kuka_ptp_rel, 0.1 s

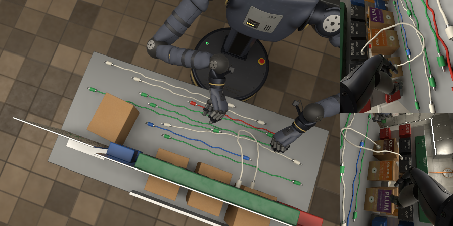R joints 53 29 -53 129 17 -87 1, 534 -67 245, 65 -29 -70, 55 82 17, 14, tips 15 26 124, 15 67 126, 7 43 74, -10 40 66, -21 39 59. L joints 49 70 -63 122 37 -46 -9, 541 279 126, 55 36 -75, -51 86 3, 14, tips 15 -27 124, 15 -67 125, 6 -43 74, -10 -40 66, -22 -39 60. Torso joints 608. Base. Camera 735 -137 1345, -15 -7 -99, -34 94 -2

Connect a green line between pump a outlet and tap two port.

R: PTP_REL {A1 -0.98, A2 1.10, A3 0.03, A4 0.88, A5 -1.61, A6 -2.15, A7 1.33}
R: GRIP(13.9)
L: PTP_REL {A1 -1.02, A2 -0.96, A3 0.52, A4 1.30, A5 -4.03, A6 -4.53, A7 4.75}
